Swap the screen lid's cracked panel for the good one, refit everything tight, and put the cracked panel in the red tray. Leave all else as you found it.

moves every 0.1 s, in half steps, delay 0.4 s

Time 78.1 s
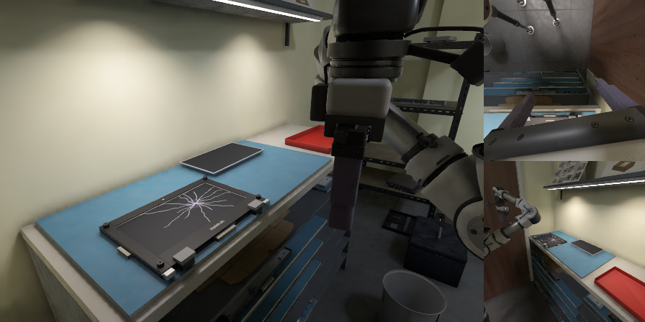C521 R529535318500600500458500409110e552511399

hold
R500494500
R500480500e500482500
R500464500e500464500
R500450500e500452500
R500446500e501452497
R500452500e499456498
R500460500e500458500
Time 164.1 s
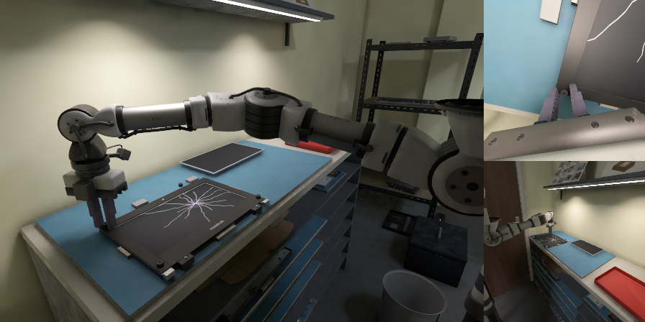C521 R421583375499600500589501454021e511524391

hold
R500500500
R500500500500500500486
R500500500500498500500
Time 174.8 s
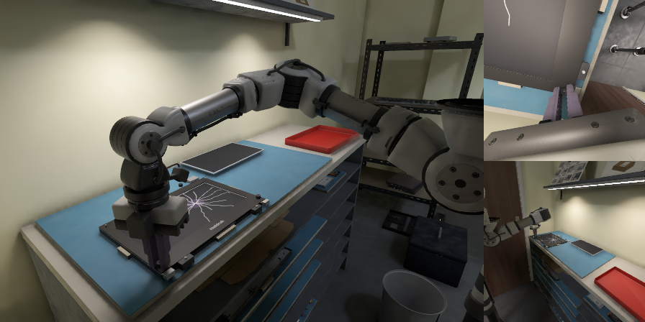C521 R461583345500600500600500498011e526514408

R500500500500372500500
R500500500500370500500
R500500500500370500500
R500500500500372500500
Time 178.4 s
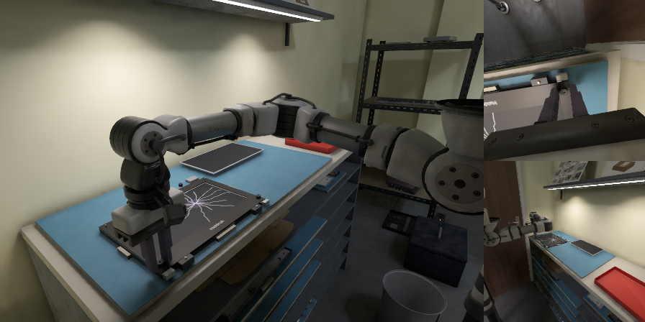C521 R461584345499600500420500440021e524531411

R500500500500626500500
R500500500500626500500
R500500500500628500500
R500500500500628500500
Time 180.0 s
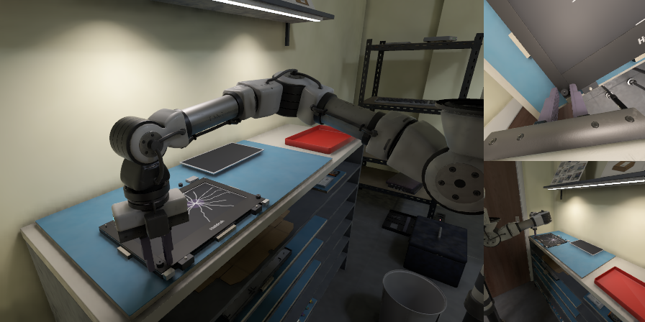C521 R461584345500600500598500522021e526516408

hold
hold
R500500500500496500479
R500500500500494500500
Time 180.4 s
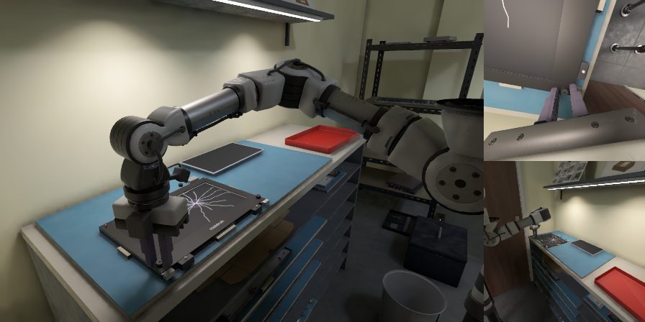C521 R461583345499600500597501476021e527512407

R500500500500494500500
R500500500500486500500
R500500500500448500500
R500500500500404500500
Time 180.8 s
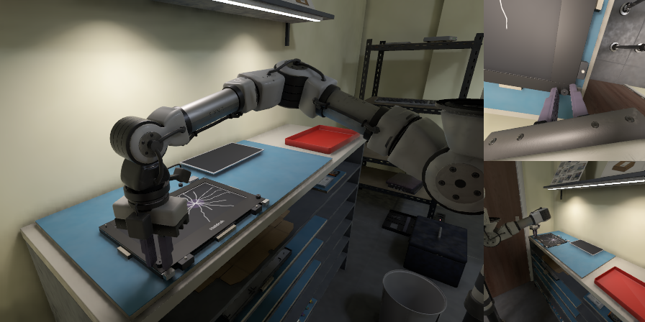C521 R461584345499600500598501478021e527512407

R500500500500378500500
R500500500500372500500
R500500500500372500500
R500500500500374500500
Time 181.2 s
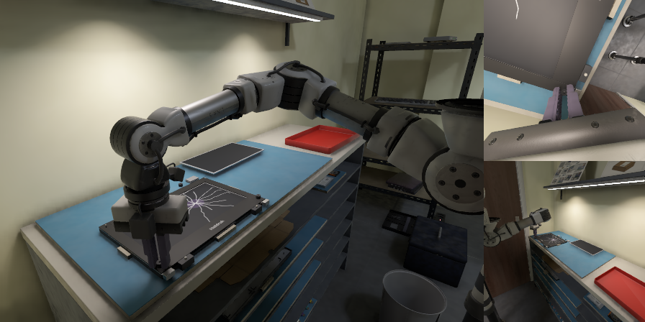C521 R461584345500600500599500512011e526514408

R500500500500374500500e496530506
R500500500500372500500
R500500500500372500500
R500500500500372500500
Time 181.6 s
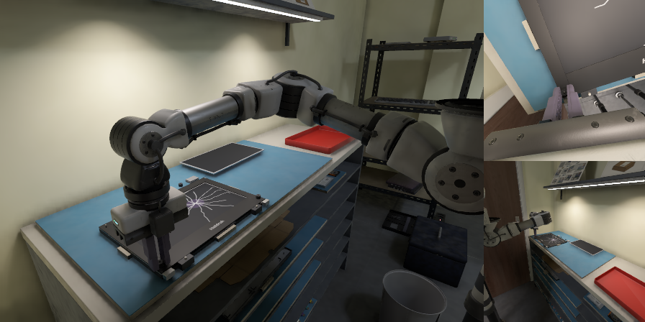C521 R461584345500600500553500585011e526519409

R500500500500372500500
R500500500500372500500
R500500500500372500500
R500500500500374500500
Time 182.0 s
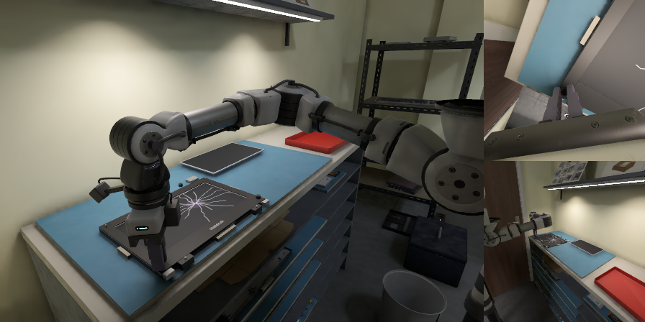C521 R461584345500600500467500595011e525524410

R500500500500374500500
R500500500500372500500
R500500500500372500500
R500500500500372500500
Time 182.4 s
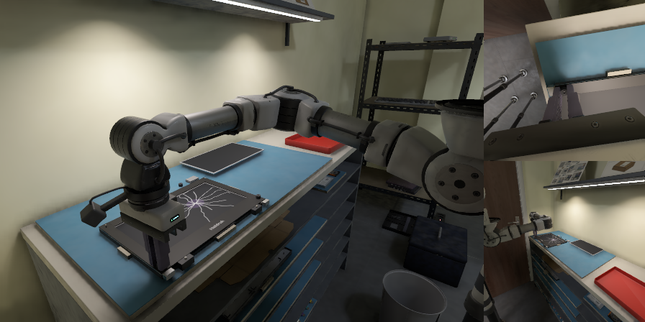C521 R461584345499600500406499534011e525528411

R500500500500372500500
R500500500500372500500
R500500500500372500500e498516501
R500500500500372500500
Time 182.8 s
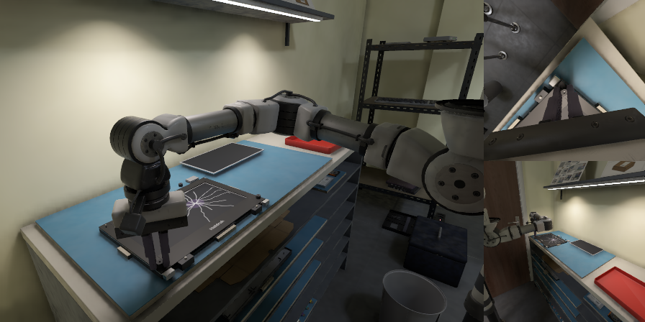C521 R461584345499600500414499449011e524531411

R500500500500372500500
R500500500500382500500
R500500500500422500500
hold
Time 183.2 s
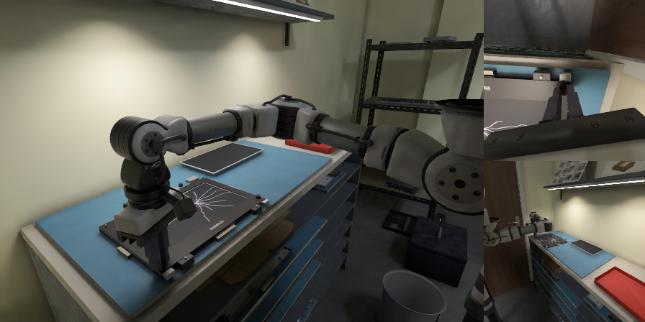C521 R461584345500600500497500400011e524533411

hold
hold
R500500500500502500510
R500500500500504500500
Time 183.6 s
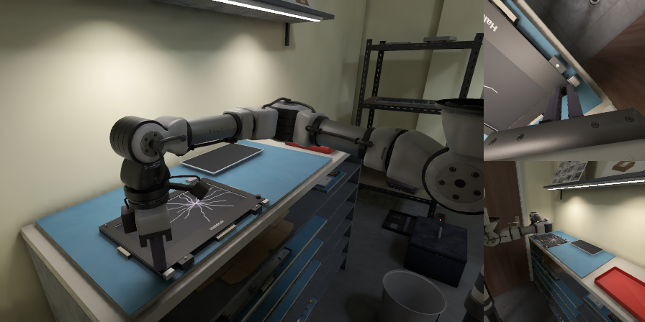C521 R461584345500600500542500409011e524534411

R500500500500506500500
R500500500500514500500
R500500500500552500500
R500500500500596500500
R500500500500622500500e499494498
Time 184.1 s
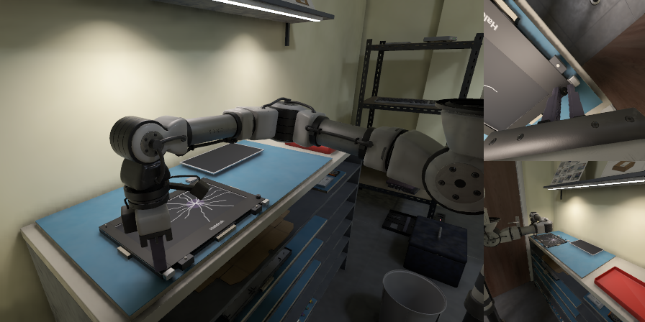C521 R461584345500600500539500408021e524534411

R500500500500626500500
R500500500500628500500
R500500500500628500500
R500500500500628500500
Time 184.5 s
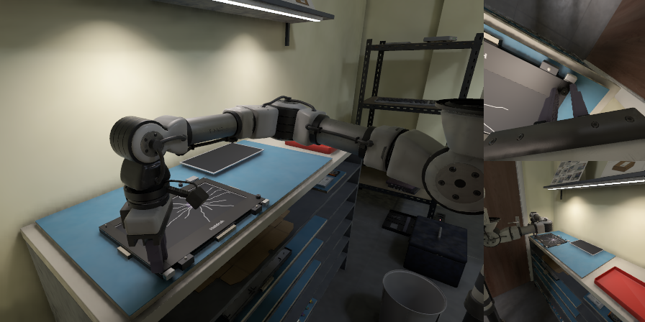C521 R461584345500600500474500403021e524533411

R500500500500628500500
R500500500500628500500
R500500500500628500500e503490501
R500500500500626500500
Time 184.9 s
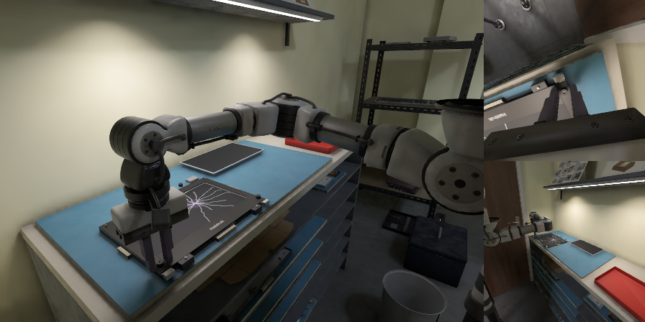C521 R461584345500600500414500450021e524531411

R500500500500626500500
R500500500500628500500
R500500500500628500500
R500500500500628500500
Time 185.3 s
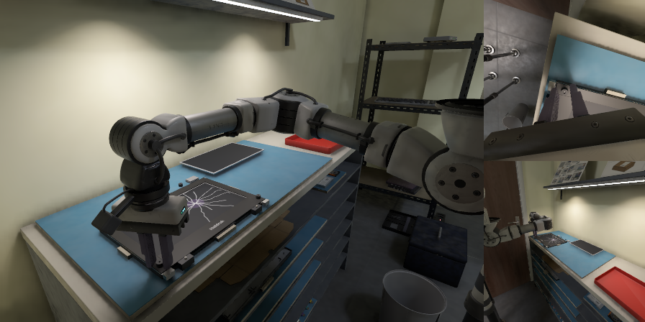C521 R461584345500600500406500535021e524528411

R500498500501628502500
R500500500500628500500e504484498
R500500500500626500500
R500500500500626500500
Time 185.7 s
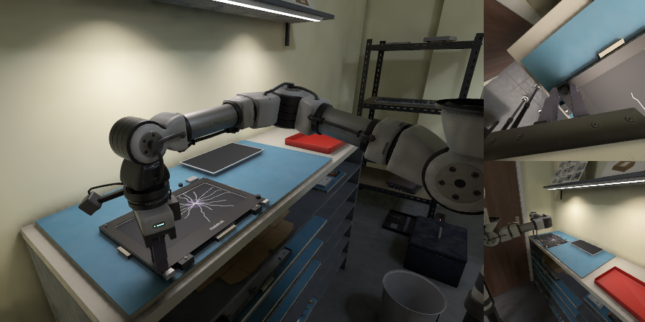C521 R461584345500600500469500595021e525524410

R500498500500628500500
R500500500500628500500
R500500500500628500500
R500500500500628500500e504476494
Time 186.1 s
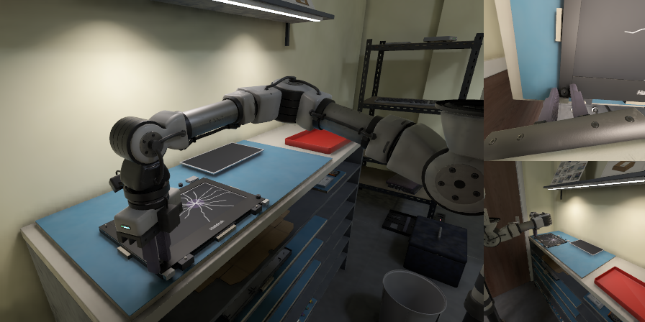C521 R461583345500600500554500584021e526520409

R500500500500620500500
R500502500500578500500
R500500500500532500500
hold
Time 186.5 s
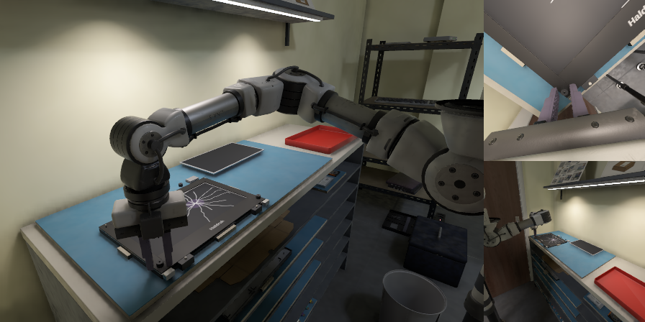C521 R461583345499600500599501511021e526515408

hold
hold
R500500500500498500486
R500500500500496500500
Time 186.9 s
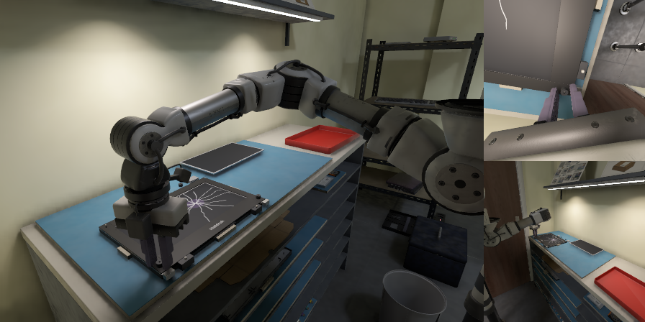C521 R461583345499600500597501476021e527512407

R500500500500494500500
R500500500500486500500
R500500500500446500500
R500500500500402500500
R500500500500378500495
R500500500500374500500
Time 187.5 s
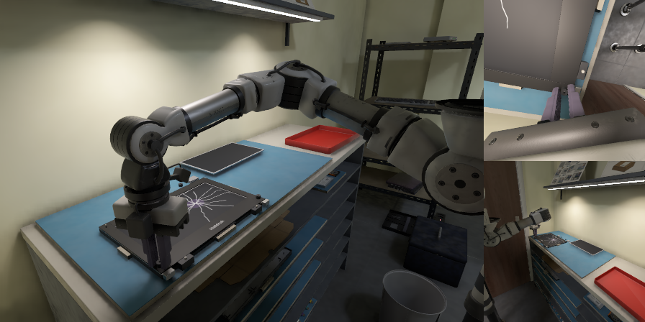C521 R461583345499600500598501479012e527513407

R500500500500374500500
R500500500500372500500
R500500500500372500500
R500500500500372500500
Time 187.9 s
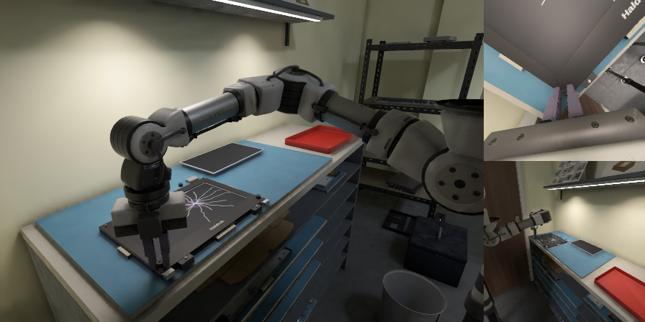C521 R461583345499600500590501544012e526517409

R500500500500372500500e496528505
R500500500500372500500
R500500500500372500500
R500500500500374500500
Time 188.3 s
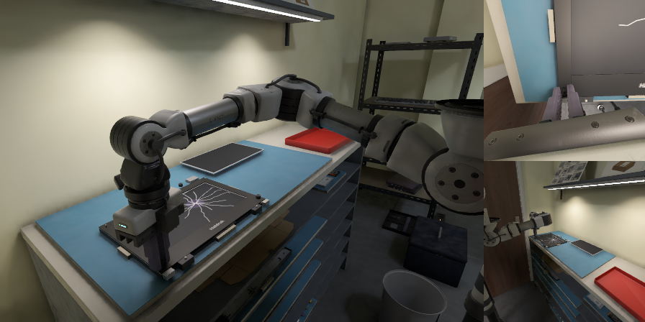C521 R461583345500600500522500597012e525522410

R500500500500374500500
R500500500500372500500
R500500500500372500500
R500500500500372500500
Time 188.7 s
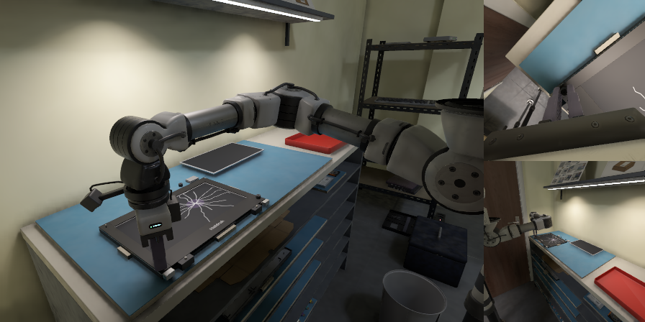C521 R461583345500600500430500571012e525527411

R500500500500372500500
R500500500500372500500
R500500500500372500500
R500500500500372500500
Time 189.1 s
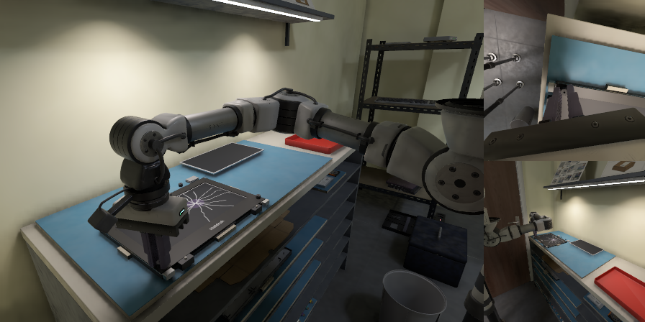C521 R461583345500600500400500502012e524529411

R500500500500372500500
R500500500500374500500e497516499
R500500500500374500500
R500500500500380500500
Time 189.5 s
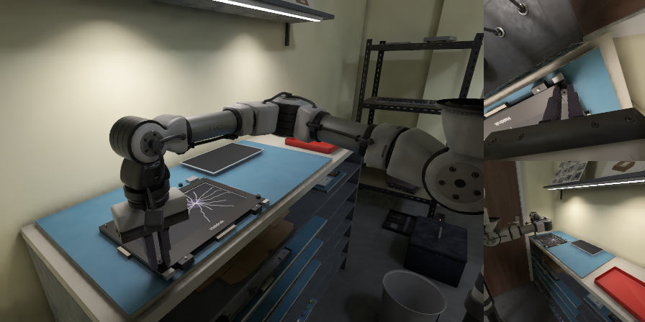C521 R461583345500600500436500423012e524532411

R500500500500420500500
hold
hold
hold
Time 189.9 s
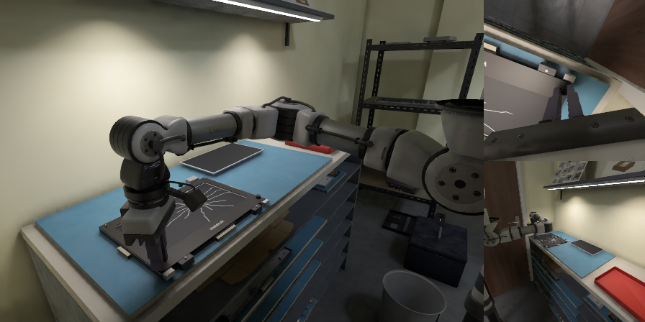C521 R461583345500600500528500404012e524534411

R500500500500502500510
R500500500500504500500
R500500500500506500500
R500500500500514500500
R500500500500554500500
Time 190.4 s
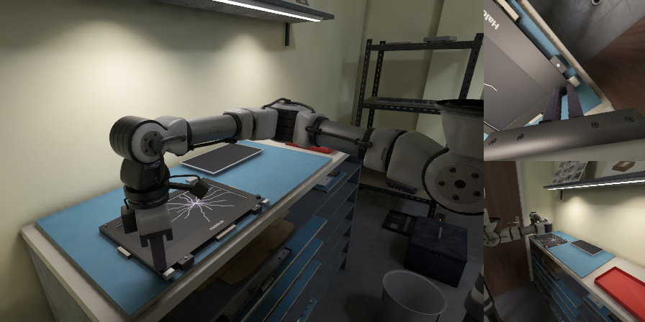C521 R461583345500600500542500409012e524535411

R500500500500596500500
R500500500500622500500
R500500500500626500500e500496500
R500500500500628500500
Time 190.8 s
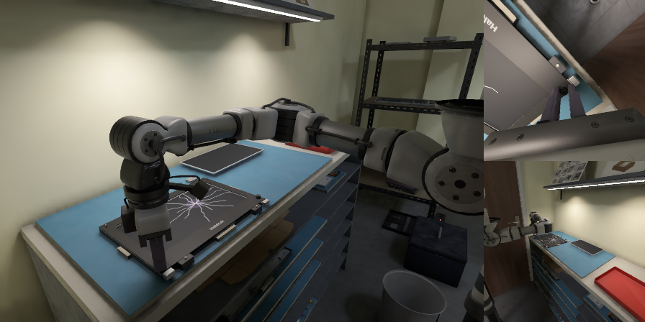C521 R461583345500600500534500406022e524534411

R500502500500628500500
R500500500500628500500
R500500500500628500500
R500500500500628500500
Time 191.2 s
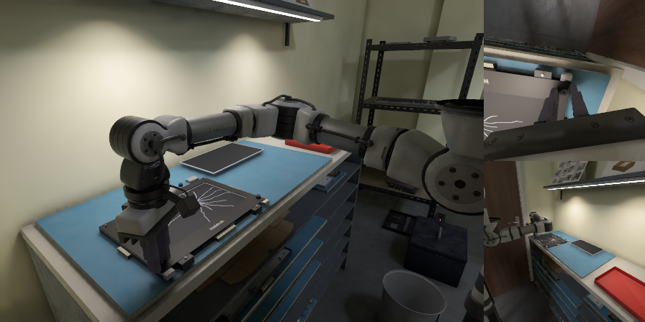C521 R461583345500600500454500411022e524533411

R500500500500626500500
R500500500501626502500
R500500500501628502500
R500500500500628500500
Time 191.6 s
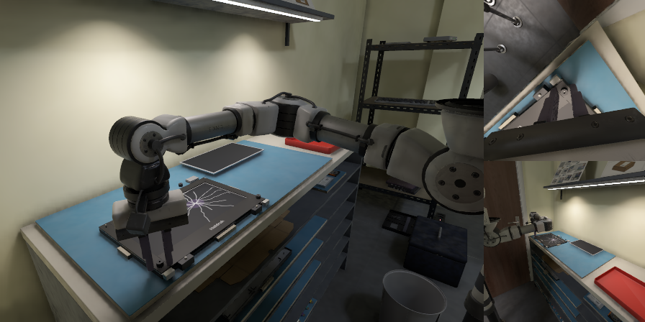C521 R461584345500600500400500492022e524530411

R500500500498628501500e502490499
R500500500500628500500
R500500500500628500500
R500500500500626500500
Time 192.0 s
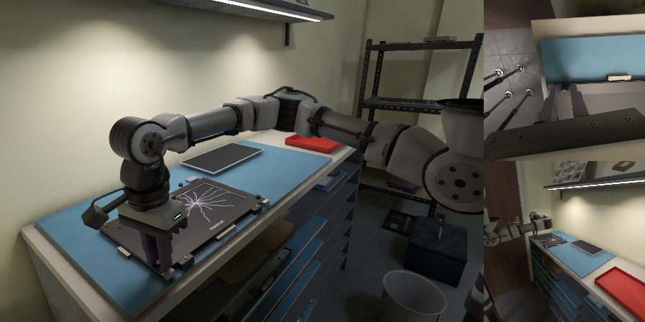C521 R461584345499600500423499564022e525526410

R500500500500626500500
R500500500500628500500
R500500500500628500500
R500500500500628500500
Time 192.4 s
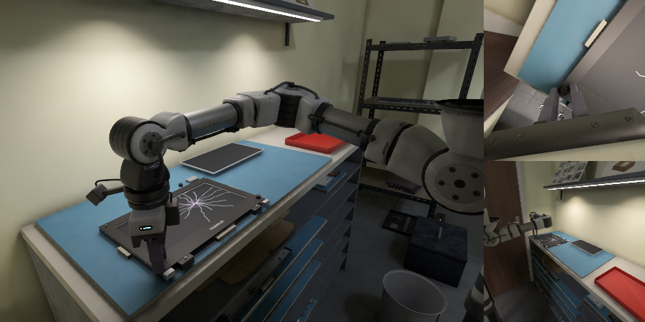C521 R461584345500600500512500599022e525523410

R500500500500628500500
R500498500500628500500e504476494
R500500500500618500500
R500500500500578500500
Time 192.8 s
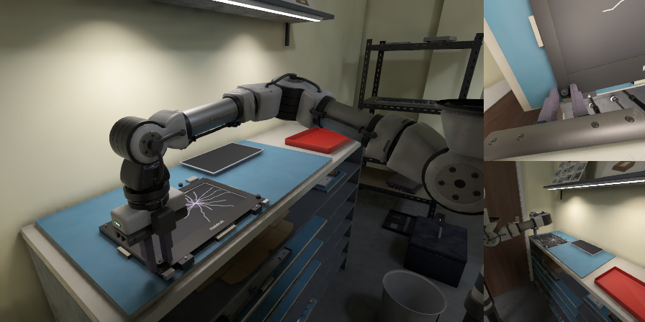C521 R461584345500600500585500553022e526518409

hold
R500500500500506500500
hold
hold
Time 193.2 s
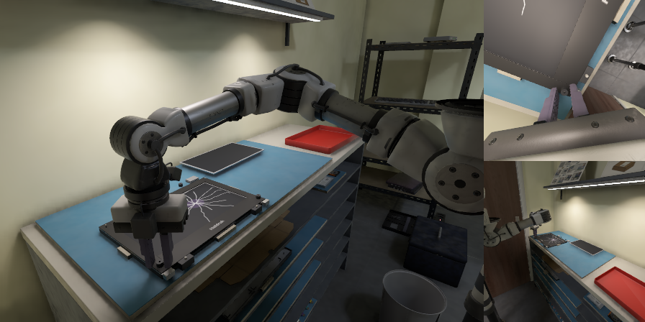C521 R461584345499600500598501479022e526513408

R500500500500496500486
R500500500500494500500
R500500500500494500500
R500498500500486500500
R500498500500448500500
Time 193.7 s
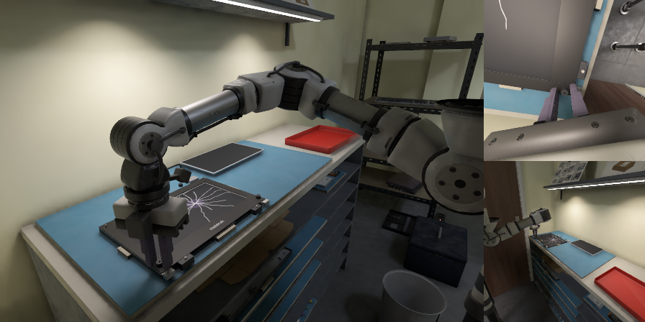C521 R461584345499600500597501476022e526513408

R500500500500404500500
R500502500500380500500
R500502500500374500500
R500500500500372500500
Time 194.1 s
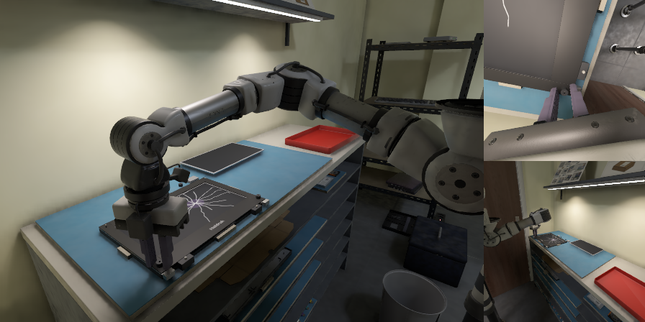C521 R461583345499600500600501493022e526514408

R500500500500372500500
R500500500500372500496
R500500500500372500500e496528505
R500500500500372500500
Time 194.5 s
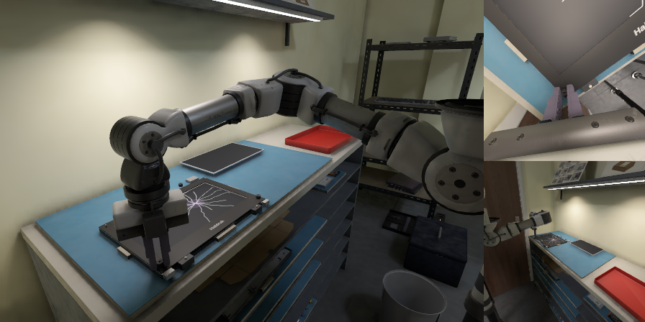C521 R461583345500600500571500571011e526519409

R500500500500372500500
R500500500500372500500
R500500500500374500500
R500500500500374500500
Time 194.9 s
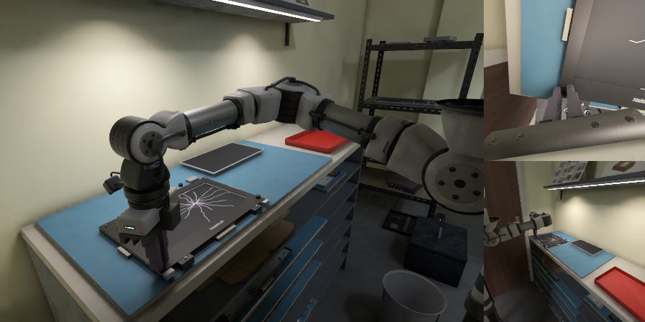C521 R461583345500600500489500599011e525524410

R500500500500372500500
R500500500500372500500
R500500500500372500500
R500500500500372500500
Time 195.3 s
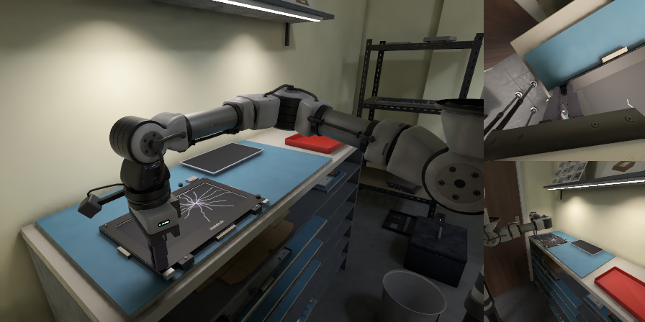C521 R461583345500600500423500563011e525528411

R500500500500372500500
R500500500500372500500
R500500500500372500500e498518501
R500500500500372500500
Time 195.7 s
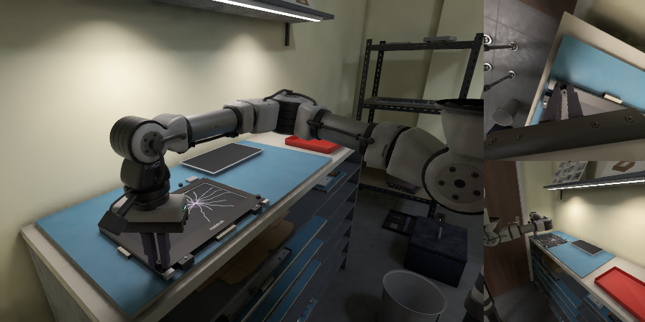C521 R461583345499600500402499480011e524530411

R500500500500374500500
R500500500500374500500
R500500500500380500500
R500500500500420500500
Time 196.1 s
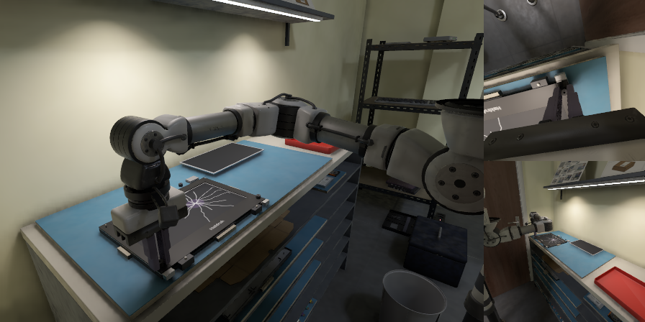C521 R461583345499600500465500406011e524533411

hold
hold
hold
R500500500500502500510
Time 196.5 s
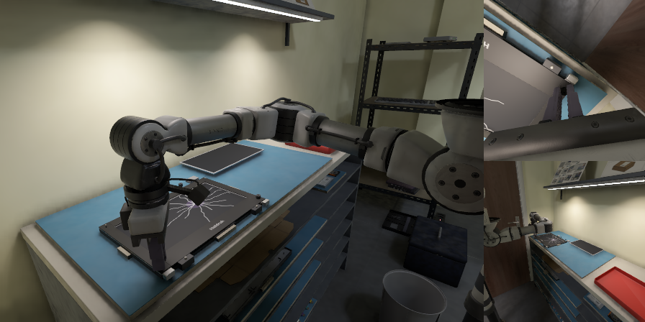C521 R461583345500600500536500407011e524535411

R500500500500504500500
R500500500500506500500
R500500500500514500500
R500500500500554500500
R500500500500596500500
